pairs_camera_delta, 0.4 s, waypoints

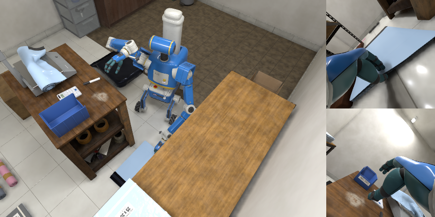R -342 -250 1389, -46 84 27, -43 5 -90, 78, tips 15 0 124, 21 93 126, 4 93 126. L -59 425 2058, -14 67 73, 61 -52 60, 18, tips 15 -31 124, 21 -60 125, 4 -67 125. Base. Camera 1967, 1 -56 -83

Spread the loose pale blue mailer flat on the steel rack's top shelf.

R: position x=+1 y=+0 z=+0 rotation rx=+0.2 ry=+0.1 rz=-0.1 grip=-1 thumb thumb_x=+0 thumb_y=+1 thumb_z=+0 index index_x=+0 index_y=+1 index_z=+0 middle middle_x=+0 middle_y=+0 middle_z=+0 | L: position x=-2 y=+0 z=-1 rotation rx=-3.6 ry=-2.3 rz=+1.5 grip=-18 thumb thumb_x=+1 thumb_y=-9 thumb_z=-1 index index_x=+0 index_y=+4 index_z=-1 middle middle_x=+0 middle_y=+2 middle_z=+0 | base forward=+0 left=+0 turn_left=+0.0
